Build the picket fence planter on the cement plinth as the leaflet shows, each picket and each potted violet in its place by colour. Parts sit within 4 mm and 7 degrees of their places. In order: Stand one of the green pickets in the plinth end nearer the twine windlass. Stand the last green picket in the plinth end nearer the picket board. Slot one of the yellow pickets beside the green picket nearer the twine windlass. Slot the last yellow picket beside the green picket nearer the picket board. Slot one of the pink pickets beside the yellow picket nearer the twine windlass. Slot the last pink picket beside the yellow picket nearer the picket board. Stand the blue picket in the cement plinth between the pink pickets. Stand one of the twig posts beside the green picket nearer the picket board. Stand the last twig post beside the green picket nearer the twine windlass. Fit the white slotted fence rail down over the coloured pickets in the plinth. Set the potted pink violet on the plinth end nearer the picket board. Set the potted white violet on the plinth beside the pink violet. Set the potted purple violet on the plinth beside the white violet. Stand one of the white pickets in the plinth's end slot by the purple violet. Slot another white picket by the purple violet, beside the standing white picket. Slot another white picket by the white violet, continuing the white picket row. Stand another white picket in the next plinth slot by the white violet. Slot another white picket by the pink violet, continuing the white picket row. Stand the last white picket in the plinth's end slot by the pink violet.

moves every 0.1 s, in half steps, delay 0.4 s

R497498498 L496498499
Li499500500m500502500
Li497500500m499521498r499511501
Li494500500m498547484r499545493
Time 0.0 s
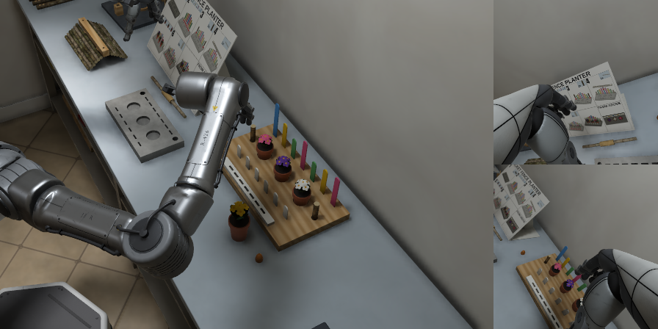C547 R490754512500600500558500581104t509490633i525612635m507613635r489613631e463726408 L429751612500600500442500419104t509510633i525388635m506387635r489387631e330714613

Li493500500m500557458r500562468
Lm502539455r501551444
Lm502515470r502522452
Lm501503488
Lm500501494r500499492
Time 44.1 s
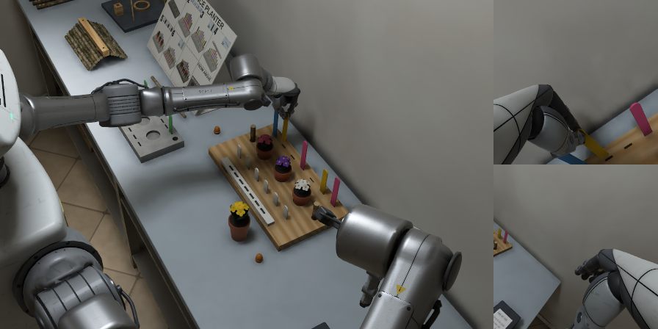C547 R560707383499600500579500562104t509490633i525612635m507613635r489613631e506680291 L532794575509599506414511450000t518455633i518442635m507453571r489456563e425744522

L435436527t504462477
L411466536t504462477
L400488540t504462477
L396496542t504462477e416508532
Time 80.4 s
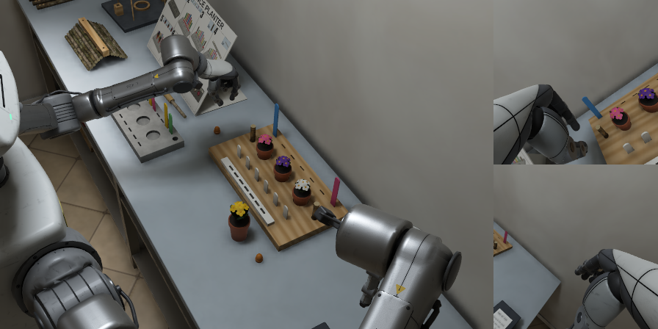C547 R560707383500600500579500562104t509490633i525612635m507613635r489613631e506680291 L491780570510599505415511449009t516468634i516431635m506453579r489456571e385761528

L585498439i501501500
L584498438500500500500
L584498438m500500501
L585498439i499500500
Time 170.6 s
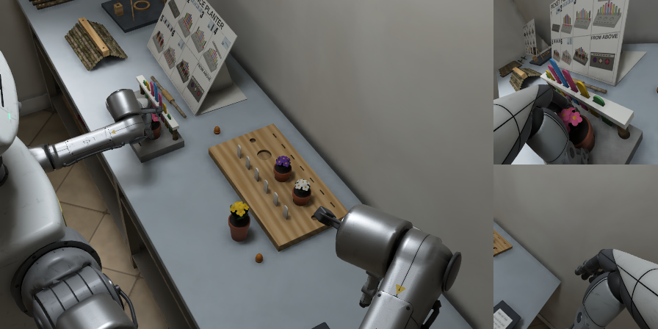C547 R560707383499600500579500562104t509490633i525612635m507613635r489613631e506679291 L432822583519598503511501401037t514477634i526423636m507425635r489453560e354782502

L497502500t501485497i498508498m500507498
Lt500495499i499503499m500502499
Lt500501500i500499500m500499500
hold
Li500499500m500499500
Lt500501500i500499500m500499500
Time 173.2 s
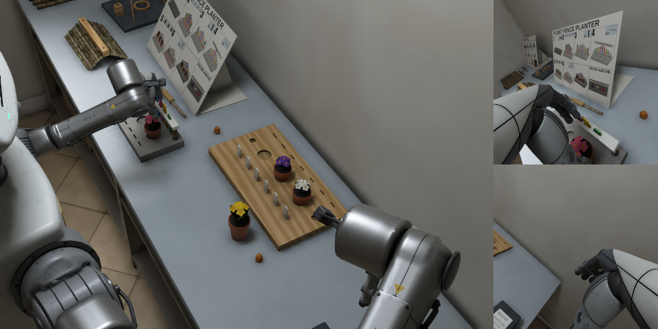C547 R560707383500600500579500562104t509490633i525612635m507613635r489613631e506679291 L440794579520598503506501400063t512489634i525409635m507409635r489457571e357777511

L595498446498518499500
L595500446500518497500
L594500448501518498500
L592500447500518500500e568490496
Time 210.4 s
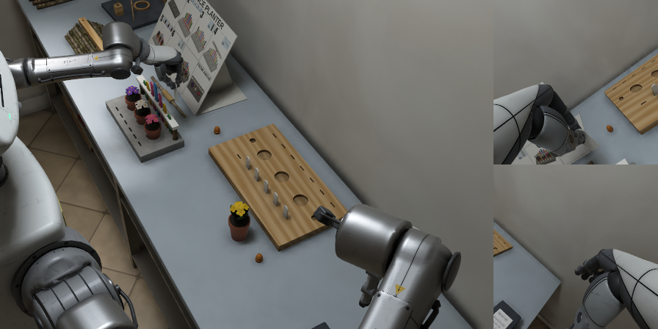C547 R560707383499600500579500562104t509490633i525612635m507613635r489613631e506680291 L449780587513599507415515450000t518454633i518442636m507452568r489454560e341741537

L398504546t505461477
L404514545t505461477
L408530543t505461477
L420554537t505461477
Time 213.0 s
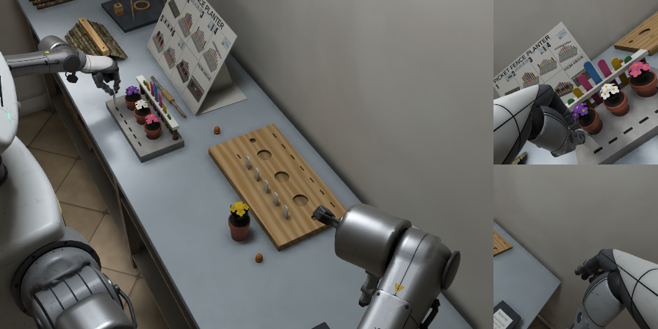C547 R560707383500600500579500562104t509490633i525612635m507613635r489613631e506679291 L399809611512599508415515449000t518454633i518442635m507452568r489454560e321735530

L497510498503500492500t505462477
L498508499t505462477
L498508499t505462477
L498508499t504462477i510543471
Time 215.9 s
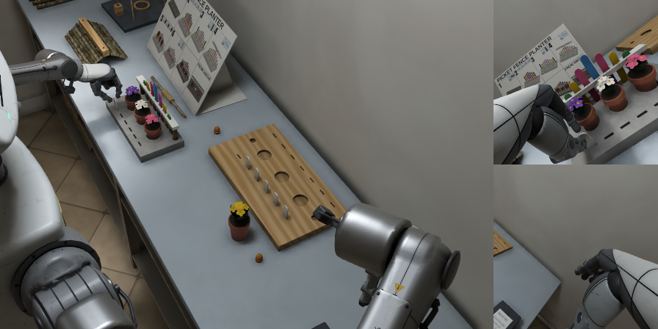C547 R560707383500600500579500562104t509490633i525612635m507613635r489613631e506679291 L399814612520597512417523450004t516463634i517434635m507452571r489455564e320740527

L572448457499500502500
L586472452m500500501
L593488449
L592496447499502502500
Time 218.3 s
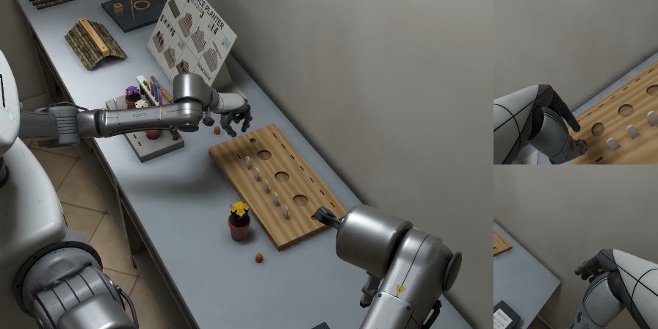C547 R560707383500600500579500562104t509490633i525612635m507613635r489613631e506679291 L500796555512599507415514450006t516465634i517433635m507453580r489456571e386766523

hold
hold
L497498500
hold
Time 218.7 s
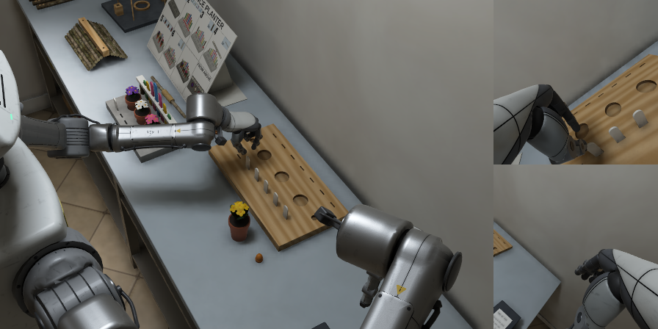C547 R560707383500600500579500562104t509490633i525612635m507613635r489613631e506679291 L505809551511599507414513451006t516465634i517433635m507453580r489456571e391770518

hold
L495498504
hold
hold
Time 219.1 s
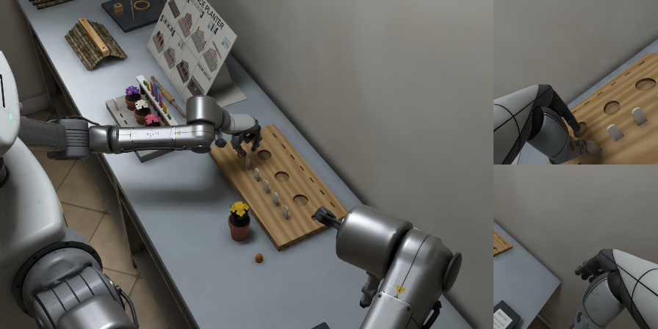C547 R560707383499600500579500562104t509490633i525612635m507613635r489613631e506680291 L505810551511599507414513451006t516465634i517433635m507453580r489456571e391770517

hold
L497518500
L497536500
L498538499
L498530499
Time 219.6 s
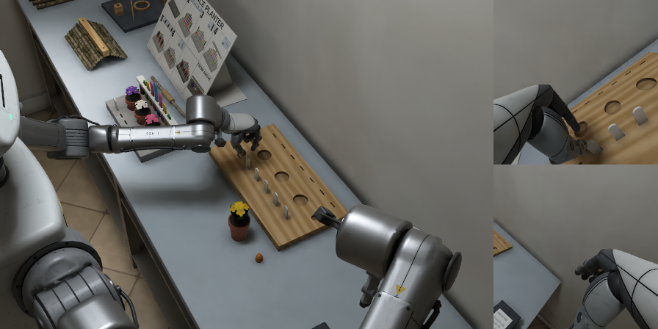C547 R560707383500600500579500562104t509490633i525612635m507613635r489613631e506680291 L505810552511599507414513451006t516465634i517433635m507453580r489456571e391770518

L497516498
L496504499
hold
hold
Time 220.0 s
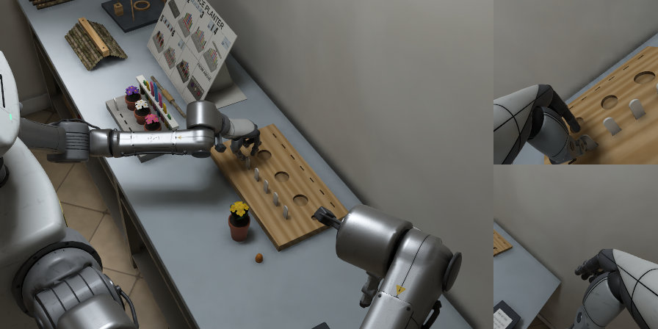C547 R560707383499600500579500562104t509490633i525612635m507613635r489613631e506680291 L505816552511599507414513450006t516465634i517433635m507453580r489456571e391772516

Lt500498500i500502500
Lt500496500i500503500
Li500504500
Lt500497500i500504500
Lt500497500i500504500
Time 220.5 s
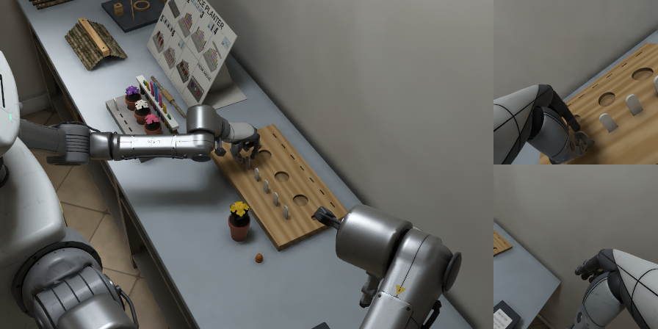C547 R560707383499600500579500562104t509490633i525612635m507613635r489613631e506680291 L505818552511599507414513451006t516465634i517433635m507453580r489456571e391772515

Lt500497500i500504500
Lt500497500i500504500
Lt501497500i501504500
Lt501496500i501504500
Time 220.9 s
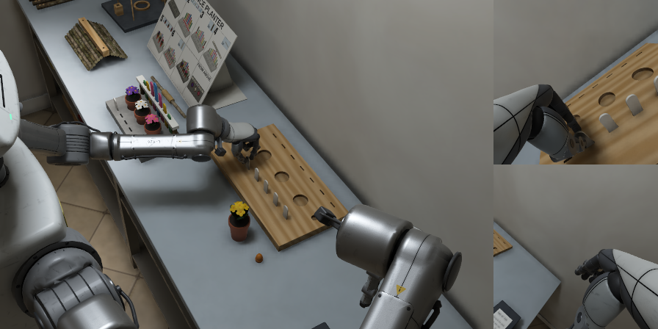C547 R560707383499600500579500562104t509490633i525612635m507613635r489613631e506679291 L505818552511599507414513451000t517461634i517438635m507453580r489456571e391772515

Lt501486495i503515494m500500499r500500499
Lt503470485i506531483m500500497r500500497
Lt506459475i509540472m500500496
L497490500t505460476r500500497
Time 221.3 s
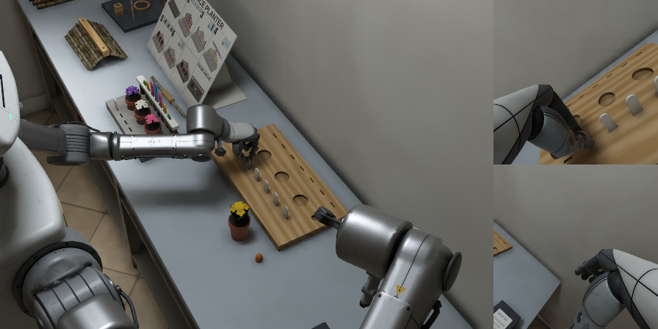C547 R560707383499600500579500562104t509490633i525612635m507613635r489613631e506679291 L505818552511599507414513451000t517458634i518441636m507453580r489456571e391772515

L497474500t506460476i509540473m500500497r500500497
L497460500t505460477m500500497r500500497e501486516
L497450500t505461477m500500497r500499497e500482520
L493436502t505461477m500500497r500499497e498480523
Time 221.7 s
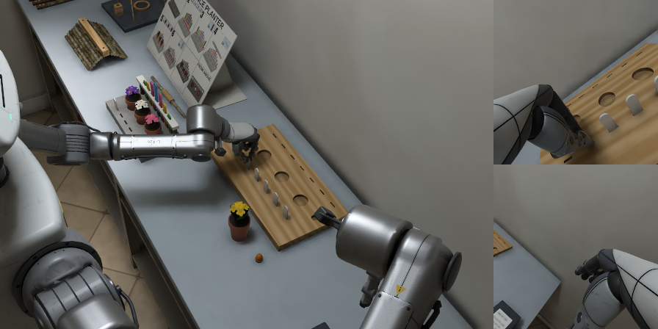C547 R560707383499600500579500562104t509490633i525612635m507613635r489613631e506679291 L505818552511599507414513450000t518456633i518444635m507453576r489456568e391772515

L484416508t505461477m500500497r500499497e493474530
L468408516500500500500t505461477m500500497r500499497e481470536
L448412526t505461477m500499497e463468540
L429428535t505461477r500499499
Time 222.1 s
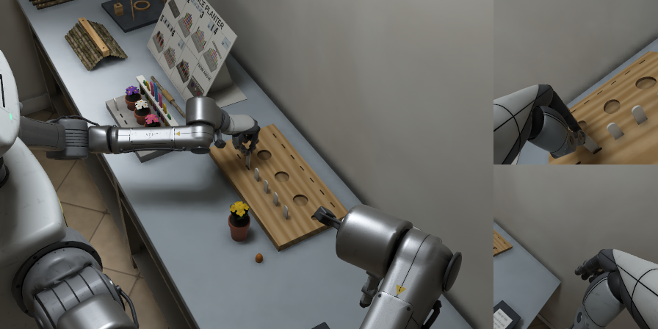C547 R560707383499600500579500562104t509490633i525612635m507613635r489613631e506679291 L505809552512599507414514451000t518455633i518443635m507453573r489455564e391770518

L415450544t505461477
L407470548t505461477i509541472
L401486549t505461477
L400494550t505461477
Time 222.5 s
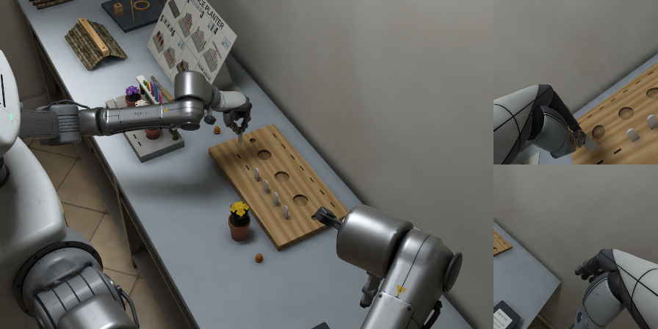C547 R560707383499600500579500562104t509490633i525612635m507613635r489613631e506680291 L497791556512599508414514450000t518455633i518443635m507452569r489454561e385765525

L400498550500498500500t505461477
L400498550t505461477
L403498550t505461477
L403498550t505461477
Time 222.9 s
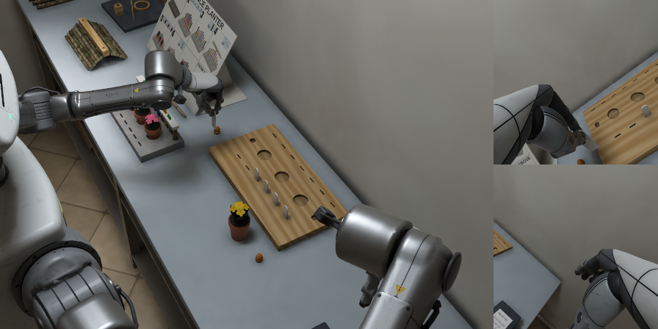C547 R560707383499600500579500562104t509490633i525612635m507613635r489613631e506680291 L477785566512599507414514451000t518455633i518443635m507452568r489454560e368760530

L401500549t505461477
L401498549t505461477
L401498549t505461477
L403498547t505461477
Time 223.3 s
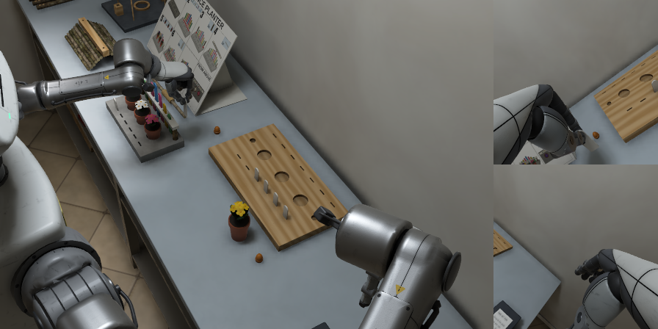C547 R560707383499600500579500562104t509490633i525612635m507613635r489613631e506679291 L457785577512599508415514450000t518455633i518443635m507452568r489454560e349755531

L404498548t505461477
L404502548t505461477
L404508548500498500500t505461477
L409524545t505461477
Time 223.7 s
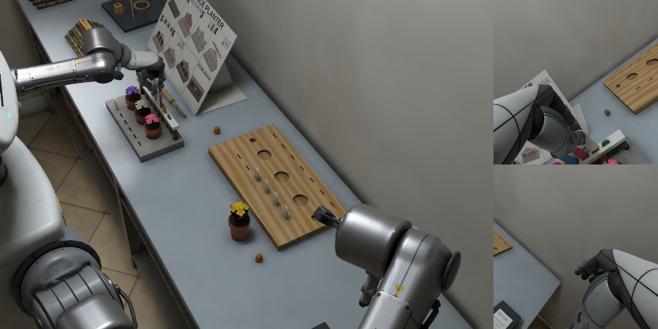C547 R560707383499600500579500562104t509490633i525612635m507613635r489613631e506679291 L436785587512599507415514450000t518455633i518443635m507452568r489454560e332746530

L418546539t505461477
L438568529t505461477
L462584517t505461477
L481580508t505461477
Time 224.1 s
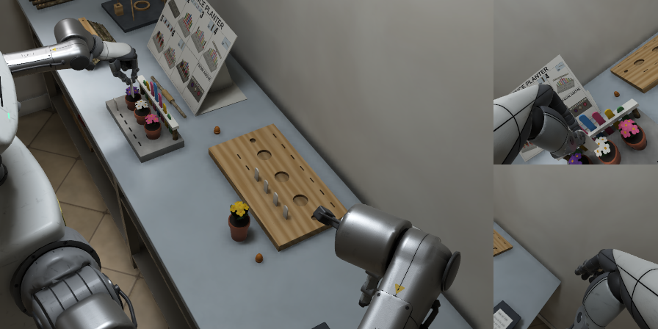C547 R560707383499600500579500562104t509490633i525612635m507613635r489613631e506679291 L415787598512599508415514449000t518455633i518443635m507452568r489454560e319736528

L493560502t505461477
L497536498t505461477
Lt505461477
L500500497t505461477
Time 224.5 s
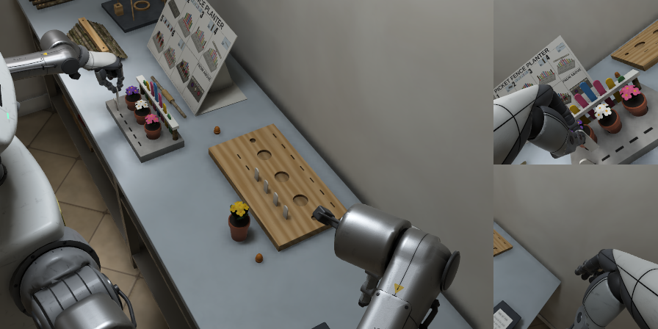C547 R560707383500600500579500562104t509490633i525612635m507613635r489613631e506679291 L404802604512599507415514449000t518455633i518443635m507452568r489454560e317737526

L500498497501500498500t505461477
L500498497t505461477
Lt505461477
Lt505461477
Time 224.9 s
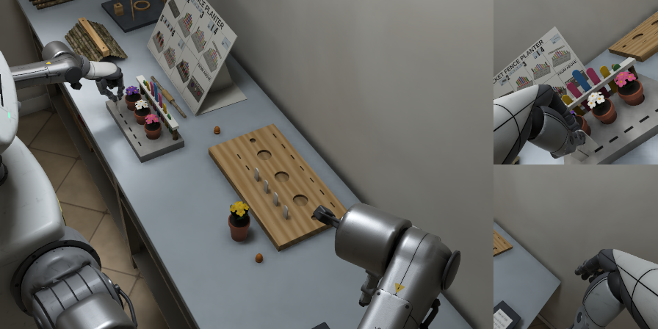C547 R560707383500600500579500562104t509490633i525612635m507613635r489613631e506679291 L403809604512599507415514449000t518455633i518443635m507452568r489454560e319742525

Lt505461477
L500498497t505461477
Lt505461477
L500498497t505461477
Lt505461477
Lt505461477i509542472
L500500497t505461477
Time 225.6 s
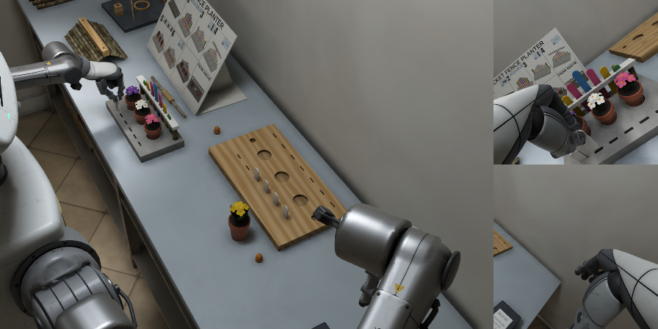C547 R560707383500600500579500562104t509490633i525612635m507613635r489613631e506679291 L404809604513599508415515449000t518455633i518443635m507452568r489454560e319742525

L497504498501500498500t505462478
L497508498502500494500t505462477
L497510498503500492500t505462477
L497510498505498494500t505462478
L496508499504498495500t505462478
L498508499501500496500t505462478
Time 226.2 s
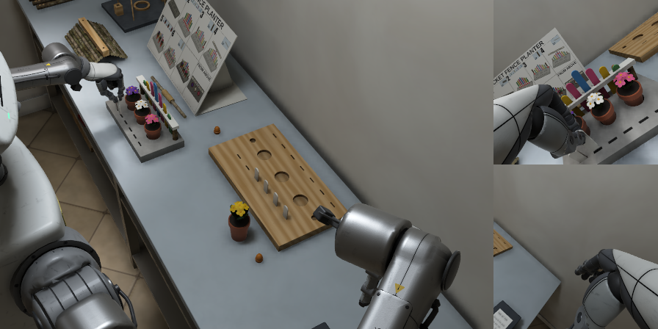C547 R560707383500600500579500562104t509490633i525612635m507613635r489613631e506679291 L404810604514599508415516449000t518455633i518443635m507452568r489454560e319742524

L498510499t505462478
L500510500501500498500t505462478
L501508498t505462478
L500508497t505462478
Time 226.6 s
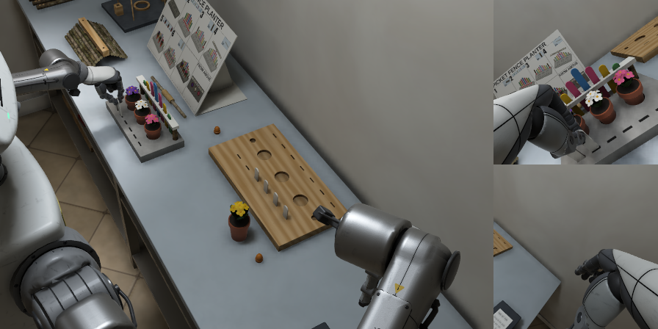C547 R560707383500600500579500562104t509490633i525612635m507613635r489613631e506679291 L403812604518598510417521449000t518455633i518443635m507452568r489454560e318745522

L498508499t505462478
L498508499t505462478
L498508499t505462478
L498508499t505462478
